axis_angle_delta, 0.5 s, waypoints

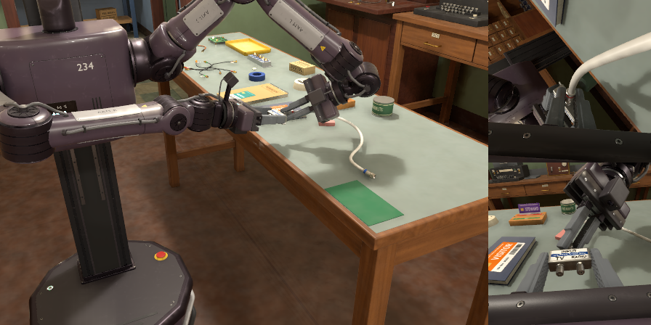R 275 450 880, -8 97 -23, 100 8 0, 54. L 273 490 874, -52 -71 -47, 64 5 -77, 11. Camera 1217 -47 1312, -81 35 -47, 41 91 -2

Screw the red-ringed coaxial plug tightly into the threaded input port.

right position: -0.1 0.0 0.1; rotation: 0.98 0.03 -0.19 0.2; gripper: 4.4
left position: -0.1 0.0 0.0; rotation: 0.08 -1.00 0.00 42.5; gripper: 0.1
